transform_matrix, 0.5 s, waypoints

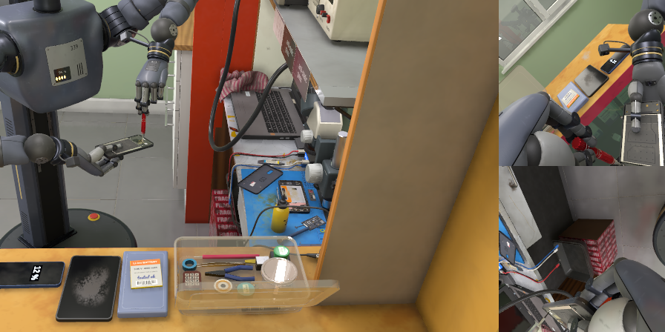R 391 -48 911, 8 99 15, 18 13 -98, 2, tips 16 36 124, 22 54 126, 4 53 125, -12 49 120, -27 49 109. L 413 26 1021, 9 -15 -99, -49 85 -17, 0, tips 15 -39 124, 25 -53 126, 6 -54 125, -10 -43 56, -22 -42 51. Camera 1371 -853 1711, -47 69 -55, 78 61 10
right matrix: 0.981 0.180 0.077 0.391 -0.102 0.129 0.986 -0.048 0.167 -0.975 0.145 0.911; gripper: 0.002; thumb: 0.016 0.036 0.124; index: 0.022 0.054 0.126; middle: 0.004 0.053 0.125; ring: -0.012 0.049 0.120; little: -0.027 0.049 0.109
left matrix: -0.864 -0.495 0.089 0.413 -0.503 0.852 -0.148 0.026 -0.003 -0.172 -0.985 1.021; gripper: 0.000; thumb: 0.015 -0.039 0.124; index: 0.025 -0.053 0.126; middle: 0.006 -0.054 0.125; ring: -0.010 -0.043 0.056; little: -0.022 -0.042 0.051

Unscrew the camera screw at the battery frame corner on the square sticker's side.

right matrix: 0.980 0.184 0.076 0.391 -0.102 0.137 0.985 -0.047 0.171 -0.973 0.153 0.912; gripper: 0.000; thumb: 0.018 0.064 0.112; index: 0.019 0.031 0.114; middle: 0.004 0.049 0.124; ring: -0.011 0.045 0.118
left matrix: -0.662 -0.741 0.116 0.410 -0.750 0.651 -0.118 0.025 0.012 -0.165 -0.986 1.020; thumb: 0.017 -0.053 0.119; index: 0.022 -0.045 0.123; middle: 0.006 -0.047 0.122; little: -0.021 -0.041 0.051
